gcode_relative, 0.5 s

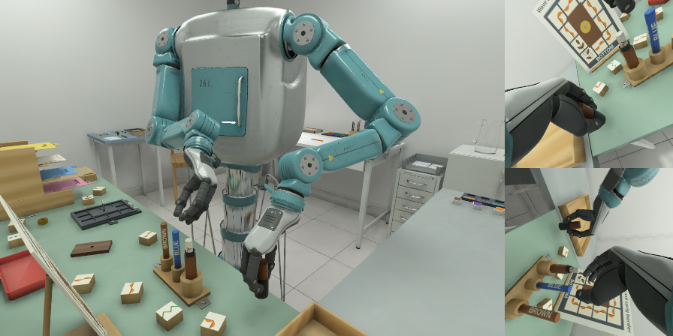R 414 128 161, 61 -18 -77, 38 92 8, 28, tips 15 25 125, 21 68 125, 4 69 125. L 407 305 70, 0 0 -100, -100 10 0, 19, tips 16 -29 124, 24 -62 125, 7 -63 125. Base. Camera 803 512 417, -83 -48 -28, -50 87 1

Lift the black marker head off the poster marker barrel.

T1 G91 G1 X7.4 Y38.8 Z-10.5 A-5.6 B-3.0 C2.5 S28.2
T2 G91 G1 X-0.1 Y1.8 Z-32.1 A-0.1 B0.0 C-0.2 S4.0
T2 M100 (thumb) -0.9 0.8 0.8
